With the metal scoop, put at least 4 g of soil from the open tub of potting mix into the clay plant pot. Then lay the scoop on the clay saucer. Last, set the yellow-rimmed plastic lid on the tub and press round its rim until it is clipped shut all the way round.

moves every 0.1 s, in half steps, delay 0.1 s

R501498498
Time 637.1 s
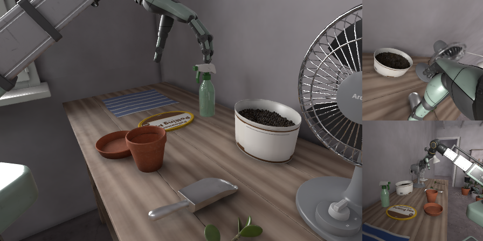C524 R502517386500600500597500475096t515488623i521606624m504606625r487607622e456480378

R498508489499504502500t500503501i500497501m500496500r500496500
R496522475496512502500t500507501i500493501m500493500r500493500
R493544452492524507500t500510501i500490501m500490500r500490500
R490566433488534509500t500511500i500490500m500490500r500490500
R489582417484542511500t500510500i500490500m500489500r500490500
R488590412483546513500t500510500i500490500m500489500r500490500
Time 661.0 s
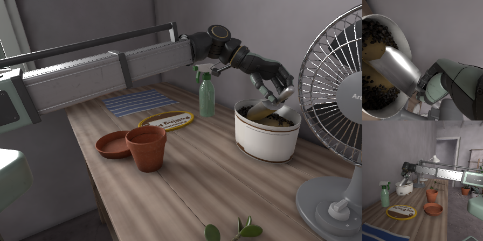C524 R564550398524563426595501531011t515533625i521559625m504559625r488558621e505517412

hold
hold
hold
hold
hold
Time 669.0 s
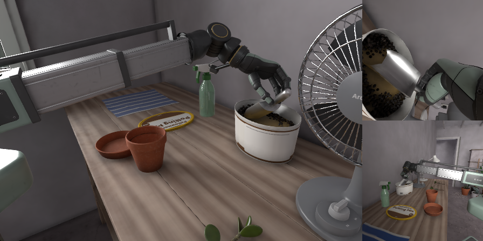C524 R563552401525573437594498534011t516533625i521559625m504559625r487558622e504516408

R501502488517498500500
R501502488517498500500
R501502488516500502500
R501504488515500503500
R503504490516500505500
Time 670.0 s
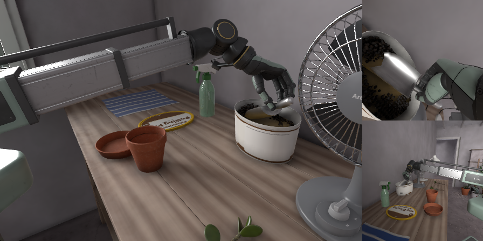C524 R564554398523586454594494535011t516533625i521559625m504559625r487559622e505514397

R502504487518500503500
R502504487518500503500
R502502487519500504500
R502502487519500504500
R502502487519500504500
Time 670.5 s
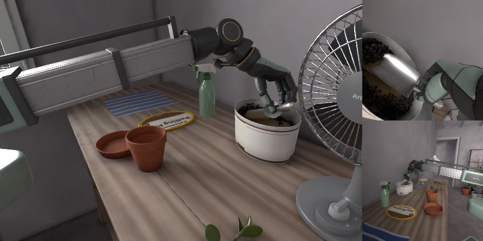C524 R564556396520591464594493534011t516533625i521559625m504559625r487558622e506513392

R502500484519500504500t501519494i500489496r501496499
R502500484521500505500
R502498484522500507500
R505498484524500505500
R504494481525500506500
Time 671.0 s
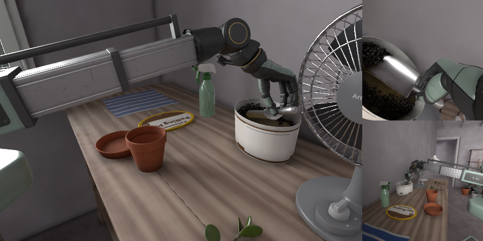C524 R564556394517596477594491533011t516533625i521559625m504558625r488558622e507513385

R504492481526500505500
R505488476528500506500
R506486475530500507500
R507482473531502508500
R507480473531502508500
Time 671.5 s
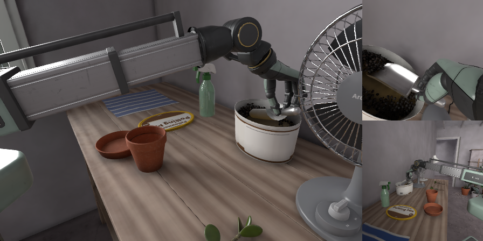C524 R565555391512599497594489531010t517534625i521557625m504559626r488558622e510511373

R505480476528500506500
R503484482522500504500t499517494i499491497m500496498r500496498
R501490488513500502500t499516494m500493497r500495498
Rt500511496i499495499m500496499r500498499
hold
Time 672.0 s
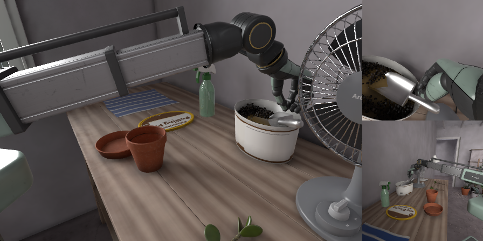C524 R566552388509599511595488529000t515543622i521553624m504554623r488554620e512510365

Rt500495503i500502502m500501502r500500501
Rt500498503i501498501m500498502r500498501
Ri501496500r500497501
Rt500503499i500497499m500499500
Rt501512495i499493497m500497498
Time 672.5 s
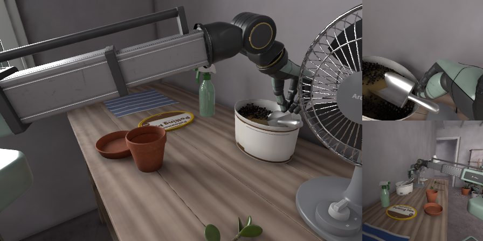C524 R566552388509599511595488529000t515541625i521552625m504552625r488551622e512510365

Rt501515494i499491497m500496498
Rt501505499i500496499m500499500
Rt501503499
Rt501503499
Ri499497499
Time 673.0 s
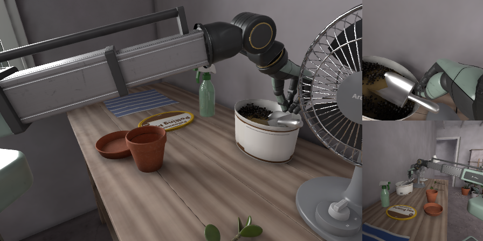C524 R566552388509599511595488529000t515543624i522552626m504551625r488551622e512510365

Rt501503499
hold
Ri500497499
hold
hold
